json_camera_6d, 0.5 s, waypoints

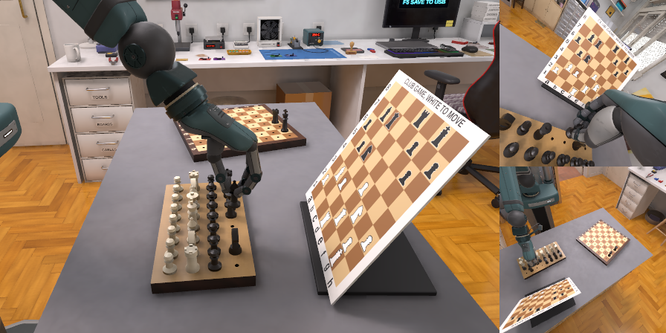R -27 31 624, 0 89 46, 97 11 -21, 6, tips 15 37 125, 24 57 126, 7 58 125. Camera 1274, 0 -89 -46
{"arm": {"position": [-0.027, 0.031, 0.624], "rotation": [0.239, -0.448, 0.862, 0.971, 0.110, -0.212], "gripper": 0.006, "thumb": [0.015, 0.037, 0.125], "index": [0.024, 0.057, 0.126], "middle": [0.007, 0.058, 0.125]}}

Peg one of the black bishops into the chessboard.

{"arm": {"position": [-0.019, -0.063, 0.737], "rotation": [-0.003, -0.461, 0.888, 1.000, -0.001, 0.003], "gripper": 0.000, "thumb": [0.015, 0.041, 0.123], "index": [0.024, 0.054, 0.125], "middle": [0.006, 0.056, 0.124]}}
